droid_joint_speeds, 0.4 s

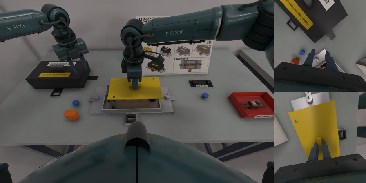R joints 103 11 -105 91 -77 78 -14, 438 9 106, -1 -1 -100, -100 -2 1, 13. L joints 101 45 -103 85 -82 86 -104, 525 260 121, 0 0 -100, 60 -80 -1, 34. Torso joints 400. Base. Head 0 50. Camera 107 0 458, 64 0 -77, 0 -100 0

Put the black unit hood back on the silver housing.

[-0.03, -0.13, 0.01, -0.16, 0.01, 0.01, -0.03, 1.00, -0.03, 0.02, -0.11, -0.89, 0.09, 0.00, 0.59, 0.69, 0.003, 0.000, 0.000, 0.000, 0.00, 0.00]
